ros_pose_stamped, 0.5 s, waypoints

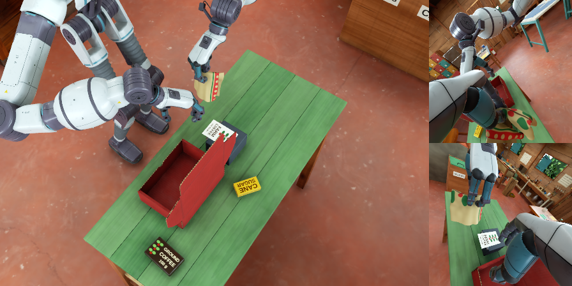R 579 -261 251, 1 0 -100, 71 70 1, 66, tips 21 15 153, 30 101 155, 6 101 155. L 541 -88 267, 9 -9 -99, 1 100 -9, 0, tips 19 -43 153, 31 -61 154, 5 -63 154. Base. Camera 1157 -886 1565, -28 40 -87, 81 58 0
right_pose: {position: {x: 0.5789, y: -0.2607, z: 0.2513}, orientation: {x: 0.385, y: 0.923, z: 0.002, w: 0.004}}
right_gripper: {position: 0.0660}
right_thumb: {thumb_x: 0.0214, thumb_y: 0.0149, thumb_z: 0.1532}
right_index: {index_x: 0.0302, index_y: 0.1011, index_z: 0.1549}
right_middle: {middle_x: 0.0056, middle_y: 0.1015, middle_z: 0.1548}
left_pose: {position: {x: 0.5410, y: -0.0881, z: 0.2672}, orientation: {x: 0.003, y: 0.998, z: -0.043, w: 0.043}}
left_gripper: {position: 0.0000}
left_thumb: {thumb_x: 0.0194, thumb_y: -0.0434, thumb_z: 0.1532}
left_index: {index_x: 0.0307, index_y: -0.0606, index_z: 0.1543}
left_middle: {middle_x: 0.0052, middle_y: -0.0629, middle_z: 0.1536}
base: {forward: 0.0000, left: 0.0000, turn_left: 0.000}

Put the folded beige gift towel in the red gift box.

right_pose: {position: {x: 0.5789, y: -0.2623, z: 0.2509}, orientation: {x: 0.385, y: 0.923, z: 0.003, w: 0.003}}
right_thumb: {thumb_x: 0.0214, thumb_y: 0.0146, thumb_z: 0.1528}
right_index: {index_x: 0.0302, index_y: 0.1009, index_z: 0.1549}
right_middle: {middle_x: 0.0056, middle_y: 0.1013, middle_z: 0.1547}
left_pose: {position: {x: 0.5410, y: -0.0897, z: 0.2670}, orientation: {x: 0.003, y: 0.998, z: -0.042, w: 0.043}}
left_thumb: {thumb_x: 0.0249, thumb_y: -0.0756, thumb_z: 0.1405}
left_index: {index_x: 0.0279, index_y: -0.0393, index_z: 0.1445}
left_middle: {middle_x: 0.0064, middle_y: -0.0543, middle_z: 0.1491}
base: {forward: 0.0102, left: -0.0467, turn_left: 0.000}
